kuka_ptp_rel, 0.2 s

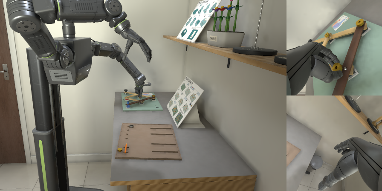R joints -2 123 23 116 -74 62 -141, 454 -305 526, 0 0 -100, 100 0 0, 81, tips 13 -10 103, 18 89 104, 3 90 105, -11 90 102, -24 88 86. L joints 78 73 -124 82 54 -64 136, 381 595 75, 2 1 -100, 21 -98 -1, 17, tips 13 -23 104, 19 -53 106, 5 -54 105, -9 -36 47, -19 -35 42. Torso joints 860. Base. Camera 565 -1196 657, -8 95 -30, 99 10 3

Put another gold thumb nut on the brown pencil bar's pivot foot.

R: PTP_REL {A1 -0.12, A2 0.06, A3 0.04, A4 -0.07, A5 0.02, A6 -0.05, A7 -0.02}
L: PTP_REL {A1 -0.15, A2 -0.55, A3 0.09, A4 -0.69, A5 0.36, A6 0.13, A7 -0.19}
L: GRIP(2.0)
